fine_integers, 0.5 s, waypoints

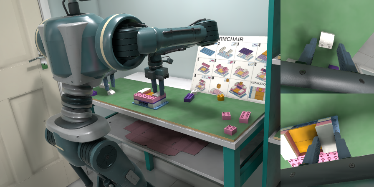R 367 -50 75, 1 0 -100, -1 -100 0, 31. L 345 292 57, 0 0 -100, -98 -21 0, 44. Base. Camera -534 -880 531, 64 68 -35, 69 -71 -12
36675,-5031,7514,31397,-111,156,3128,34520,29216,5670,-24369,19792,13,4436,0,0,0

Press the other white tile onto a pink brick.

36596,-5090,7577,31415,-116,3,0,34650,29252,5589,-24380,19803,38,4436,10,0,0
